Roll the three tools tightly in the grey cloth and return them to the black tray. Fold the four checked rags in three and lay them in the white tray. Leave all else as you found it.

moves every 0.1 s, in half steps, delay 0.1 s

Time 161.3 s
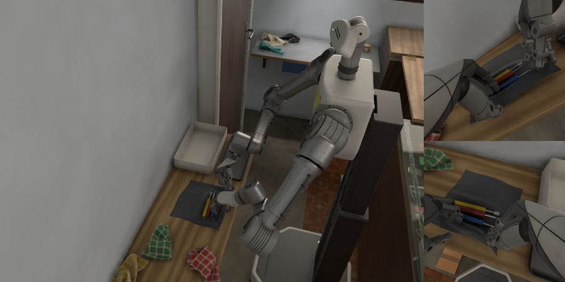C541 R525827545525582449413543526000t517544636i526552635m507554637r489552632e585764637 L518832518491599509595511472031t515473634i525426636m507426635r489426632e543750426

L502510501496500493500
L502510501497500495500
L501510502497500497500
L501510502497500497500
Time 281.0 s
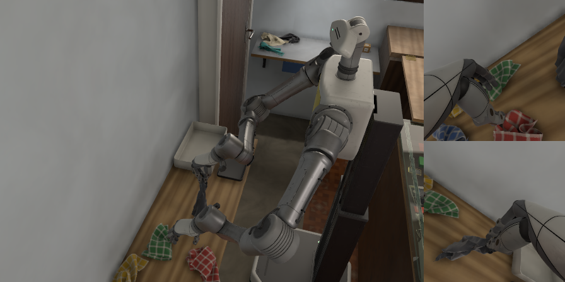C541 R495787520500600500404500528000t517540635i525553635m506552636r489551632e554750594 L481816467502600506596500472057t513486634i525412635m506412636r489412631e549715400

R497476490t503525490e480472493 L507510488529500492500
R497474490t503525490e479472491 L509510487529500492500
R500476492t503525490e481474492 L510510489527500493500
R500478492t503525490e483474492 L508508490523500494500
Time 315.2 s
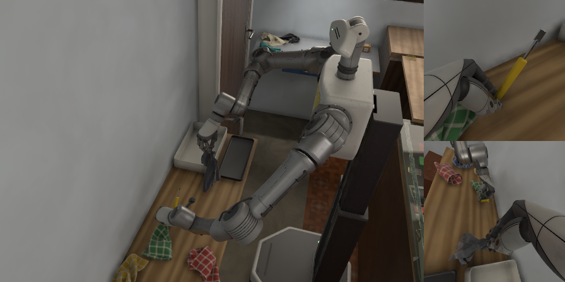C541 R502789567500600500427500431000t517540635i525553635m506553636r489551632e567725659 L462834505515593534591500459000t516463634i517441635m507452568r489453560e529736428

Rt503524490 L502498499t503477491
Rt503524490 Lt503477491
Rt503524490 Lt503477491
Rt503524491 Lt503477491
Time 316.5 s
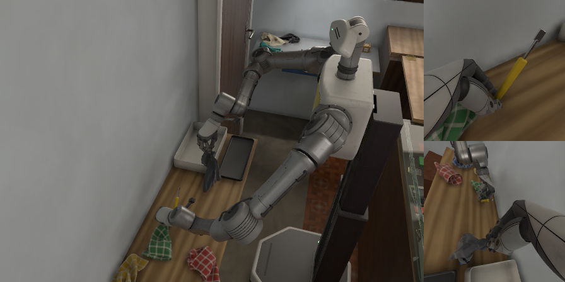C541 R502789567500600500428500431000t517540635i525553635m506553636r489551632e567725659 L462834505515593534591500459000t516463634i517441635m507452568r489453560e529736428

Rt503524491 L496494507484498508500t503477491e483490513
Rt503524490 L494494510480498509500t503477491
Rt503524490 L492494510476496511500t503477491
Rt503524490 L493494512473496513500t503477491
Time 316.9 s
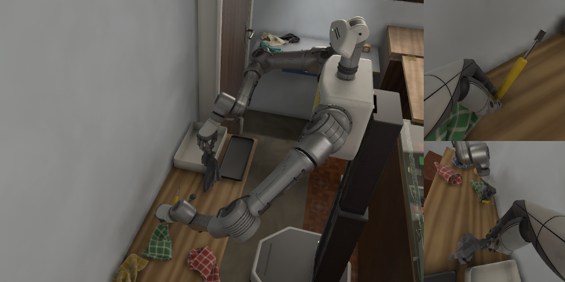C541 R502789567500600500427500431000t517540635i525553635m506553636r489551632e567725659 L460834506510597524592500460000t516463634i517441635m507452568r489453560e527734430

R504498501t503524491 L493494512471496514500t503477491
Rt503524491 L493496514470496512500t503477491
Rt503524491 L491496513470496512500t503477491
Rt503524491 L491496513470496512500t503477491
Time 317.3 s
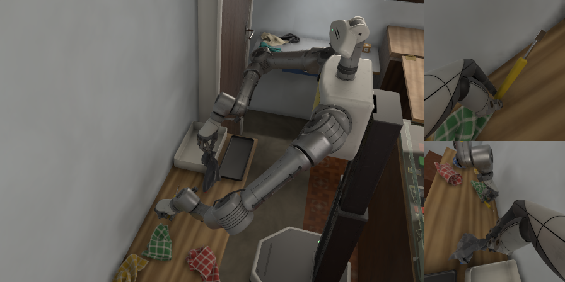C541 R502789567500600500427500431000t517540635i525553635m506553636r489551632e567725659 L457833507498600500593502464000t516463634i517441635m507452568r489453560e521732437

Rt503524490 L491498513470496512500t503477491
Rt503524490 L490498511470496512500t503477491e475502554
Rt503524490 L492496510472496512500t503477491e477502554
Rt503524491 L492496510474496511500t503477491
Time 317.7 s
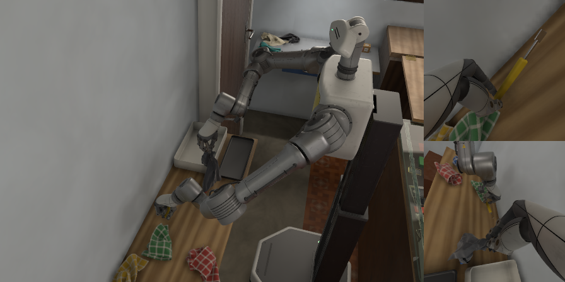C541 R502789567500600500427500431000t517540635i525553635m506553636r489551632e567725659 L455833508491598481594503466000t516463634i517441635m507452568r489453560e517732445

Rt503524491 L492500510478496510500t503477491
Rt503524491 L494506508478496510500t503477491
Rt503524491 L493510506477496508500t503477491
Rt503524490 L492512508479496508500t503477491
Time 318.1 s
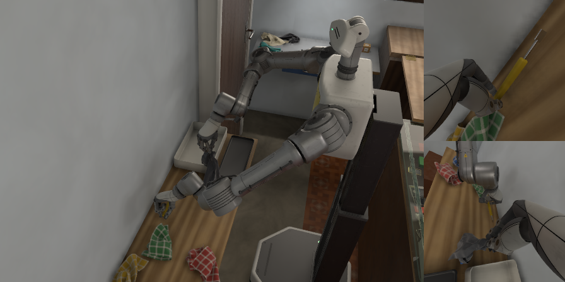C541 R502789567500600500428500431000t517540635i525553635m506553636r489551632e567725659 L452834510484592464595504468000t516463634i517441635m507452568r489453560e515735454

Rt503524490 L494510508483498507500t503477491
Rt503524490 L497508505487498506500t503477491
Rt503524491 L501504504t503477491
Rt503524491 L502502501499500502500t503477491
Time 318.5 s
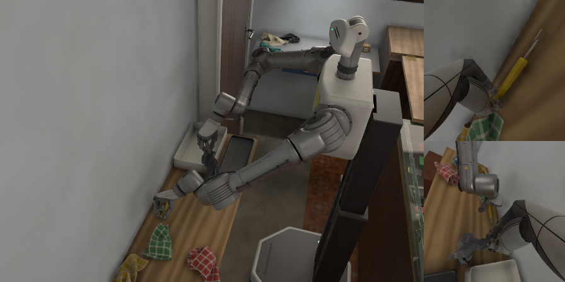C541 R502789567500600500428500431000t517540635i525553635m506552636r489551632e567725659 L450836510481586452595505470000t516463634i517441635m507452568r489453560e515739462

Rt503524491 Lt503477491
Rt503524491 L502498499t503477491
Rt503524490 Lt503477491
Rt503524490 Lt503477491
Rt503524490 Lt502484495i503516494
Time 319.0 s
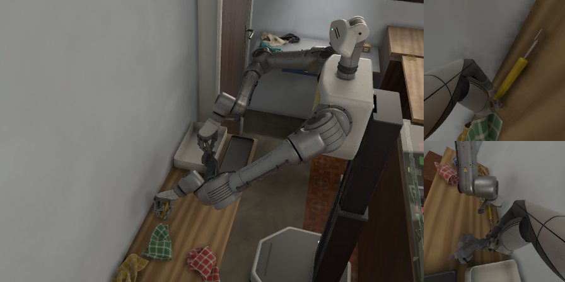C541 R502789567500600500428500431000t517540635i525553635m506553636r489551632e568725659 L450837510480585452595505470000t516463634i517441635m507452568r489453560e515739463

Rt503524491 Lt501495499i501505499
Rt503524491 Lt500501500i499500500
Rt503524491 Li499500500
Rt503524491 Lt500500499i500499499
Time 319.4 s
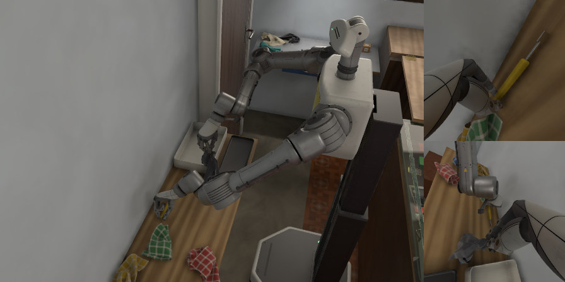C541 R502789567500600500427500431000t517540635i525553635m506553636r489551632e568725659 L450837511480585452595505470003t516464634i517440636m507452568r489453560e515739463

Rt503524490 Lt500500499
Rt503524490 Lt500502499i500496499
Rt503524490 Lt499506500i499490500m500500502r500501504
Rt503524491 Lt499507500i499490500m500501508r500503507
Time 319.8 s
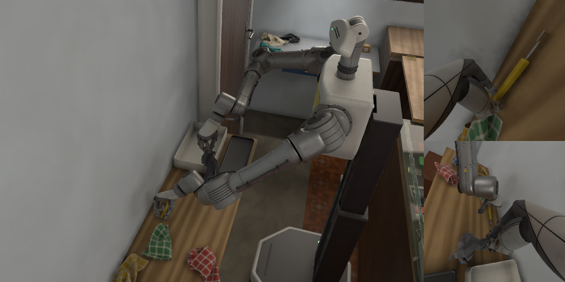C541 R502789567500600500428500431000t517540635i525553635m506553636r489551632e568725659 L450837511480585452595505470005t516466634i517438635m507452568r489453560e515739463

Rt503524491 Lt499503501m500500506r501503507
Rt503524491 Lm500500503r500501506
Rt503524491 Lm500501504r500500504
Rt503524490 Lt500499500
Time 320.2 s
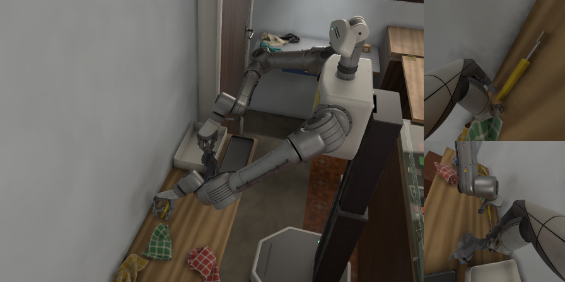C541 R502789567500600500428500431000t517540635i525553635m506553636r489551632e568725659 L450837511480585452595505470015t515471634i517428635m507452574r489457568e515739463

Rt503524490 Lm500501504
Rt503524490 Lr500500501
Rt503524491 Lm500499502
Rt503524491
Rt503524491
Rt503524491
Rt503524490
Rt503524490 L501498498
